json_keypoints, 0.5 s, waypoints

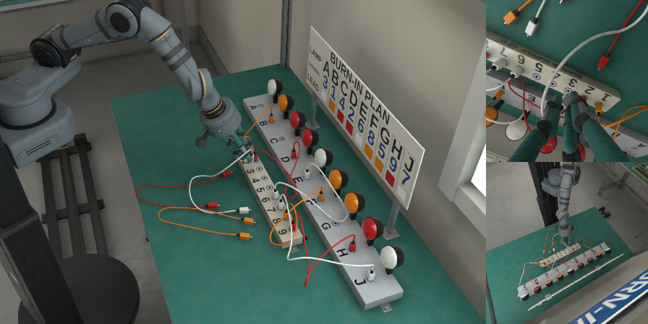R 492 -392 903, 36 -22 -91, -58 71 -41, 17. Base. Camera -314 -1213 1945, 51 53 -68, 71 -70 -2
{"arm": {"points": [448.7, -364.8, 1011.2, 502.5, -404.6, 910.0, 481.1, -378.7, 895.1]}, "base": [0.0, 0.0, 0.000]}

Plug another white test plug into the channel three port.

{"arm": {"points": [474.7, -361.8, 985.0, 521.6, -402.9, 881.6, 501.8, -387.5, 870.1]}, "base": [-0.3, -0.5, 0.000]}
